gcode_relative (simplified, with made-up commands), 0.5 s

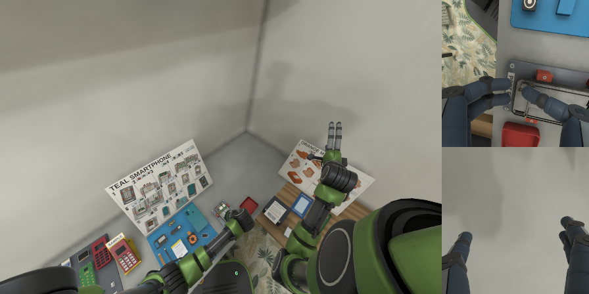R 501 -540 1273, 87 -46 19, -3 34 94, 126, tips 0 -75 146, 12 74 147, -12 74 147. L 327 -116 794, -12 -9 -99, 78 60 -15, 13, tips 0 17 132, 12 -14 130, -12 -13 130. Base. Camera 111 -13 1706, 67 -9 -73, -13 -99 0

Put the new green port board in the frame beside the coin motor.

T1 G91 G1 X-0.5 Y0.5 Z0.4
T2 G91 G1 X-43.1 Y88.3 Z2.1 A4.1 B-5.3 C6.6 S8.4
T2 M100 (thumb) 0.0 -2.5 -1.9
T2 M100 (index) 0.0 1.8 0.4
T2 M100 (middle) 0.0 0.6 0.7
